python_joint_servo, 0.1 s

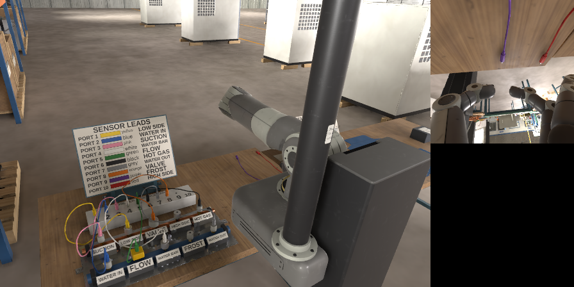R joints 1 87 -56 84 20 77 14, 367 -376 108, -59 -5 -81, -9 -99 13, 25, tips 0 -25 158, 30 123 159, 0 23 160, -30 122 159. Torso joints 983. Base. Camera -367 541 898, 76 -47 -45, -51 -86 3
arm.servo_j([0.021, 1.521, -0.971, 1.470, 0.354, 1.337, 0.251])
arm.gripper.move(0.025)
arm.move_thumb(0.000, -0.025, 0.158)
arm.move_index(0.030, 0.123, 0.159)
arm.move_middle(0.000, 0.023, 0.160)
arm.move_ring(-0.030, 0.122, 0.159)
torso.move(0.983)
base.move(0.000, 0.000, 0.000)

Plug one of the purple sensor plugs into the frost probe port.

arm.servo_j([0.071, 1.585, -0.967, 1.383, 0.329, 1.384, 0.289])
arm.move_thumb(0.000, -0.026, 0.158)
arm.move_index(0.030, 0.126, 0.156)
arm.move_middle(0.000, 0.024, 0.160)
arm.move_ring(-0.030, 0.126, 0.156)
